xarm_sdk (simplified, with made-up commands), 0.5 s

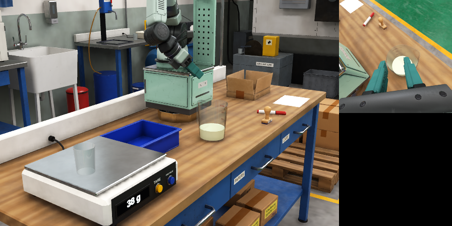R 192 219 265, -57 44 -70, 58 81 3, 35. Camera 1499 1014 574, -78 -55 -29, -58 82 -1
arm.set_servo_cartesian([192.1, 218.9, 264.7, 177.2, -45.6, 146.5])
arm.set_gripper_position(320)

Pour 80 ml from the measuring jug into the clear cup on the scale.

arm.set_servo_cartesian([177.9, 164.9, 159.5, 175.0, -58.3, 158.1])
